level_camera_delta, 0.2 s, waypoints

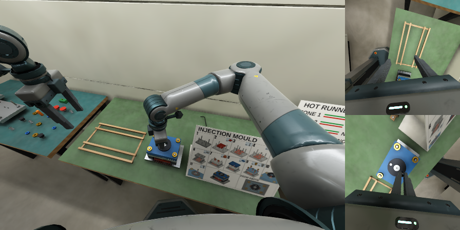R -53 525 274, 0 100 1, 20 0 -98, 8. L -395 348 305, 0 100 0, -14 0 99, 84. Base. Camera 1546, 0 74 67, 100 0 0

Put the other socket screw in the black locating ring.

R502509502500500500492 L500500500500500500500 B500500500
